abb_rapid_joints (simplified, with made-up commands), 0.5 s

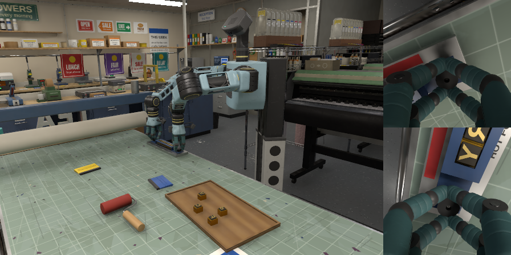R joints 90 20 -117 71 99 -65 -6, 539 -113 36, -1 0 -100, 57 82 -1, 0, tips 19 -5 130, 19 5 130, -19 5 128, -19 -2 129. L joints 91 29 -117 110 81 -65 7, 389 80 37, 0 0 -100, -25 97 0, 0, tips 19 3 130, 19 -6 131, -19 -4 130, -19 6 130. Torso joints 729. Base. Camera 318 1441 514, 0 -97 -26, -100 1 -3
T_ROB_R: MoveAbsJ [89.9,19.7,-116.8,71.1,99.2,-65.0,-5.9], v10, fine, tool0;
T_ROB_R: g_MoveTo 0.0;
T_ROB_R: Set_thumb [18.9,-4.6,130.2];
T_ROB_R: Set_index [18.6,5.1,130.2];
T_ROB_R: Set_middle [-18.6,4.8,128.2];
T_ROB_R: Set_ring [-18.6,-1.9,129.4];
T_ROB_L: MoveAbsJ [91.1,29.4,-116.6,110.2,81.0,-65.2,7.2], v10, fine, tool0;
T_ROB_L: g_MoveTo 0.0;
T_ROB_L: Set_thumb [19.0,3.3,130.1];
T_ROB_L: Set_index [18.6,-6.3,131.0];
T_ROB_L: Set_middle [-18.6,-4.3,130.4];
T_ROB_L: Set_ring [-18.6,5.6,130.0];
Set_torso [729.0];
Set_base [0.0,0.0,0.0];

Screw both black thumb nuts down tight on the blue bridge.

T_ROB_R: MoveAbsJ [91.7,19.1,-119.6,71.2,102.0,-63.2,62.2], v30, fine, tool0;
T_ROB_R: Set_thumb [18.5,15.1,118.5];
T_ROB_R: Set_index [18.6,-23.5,110.4];
T_ROB_R: Set_middle [-18.6,-19.0,112.4];
T_ROB_R: Set_ring [-18.6,23.9,111.1];
T_ROB_L: MoveAbsJ [93.8,28.1,-119.0,110.4,82.9,-63.4,-60.9], v30, fine, tool0;
T_ROB_L: g_MoveTo 0.3;
T_ROB_L: Set_thumb [18.1,-12.4,121.8];
T_ROB_L: Set_index [18.6,20.3,115.0];
T_ROB_L: Set_middle [-18.6,19.9,115.7];
T_ROB_L: Set_ring [-18.6,-17.3,116.6];
Set_torso [728.2];
Set_base [0.2,-0.1,0.0];
